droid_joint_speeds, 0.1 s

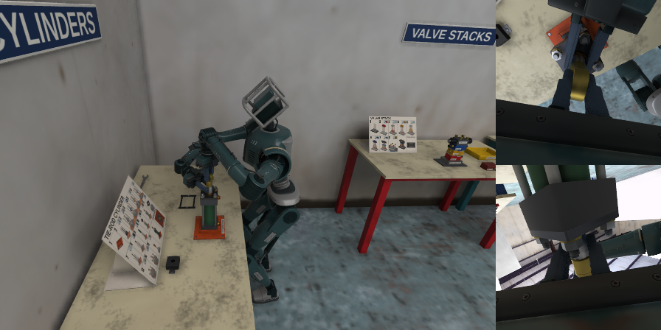R joints 85 -12 -94 51 -10 67 88, 359 269 236, -66 74 -16, -75 -67 0, 24. L joints 112 63 -81 116 113 -111 -167, 358 271 296, 0 0 -100, -71 -70 0, 18. Torso joints 352. Base. Camera 358 1361 967, -14 -86 -48, -99 13 5

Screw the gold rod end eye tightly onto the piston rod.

[0.00, 0.00, 0.00, 0.00, 0.00, 0.00, 0.00, 0.85, 0.00, 0.00, 0.00, 0.00, 0.00, 0.00, 0.00, 0.89, 0.000, 0.000, 0.000, 0.00]
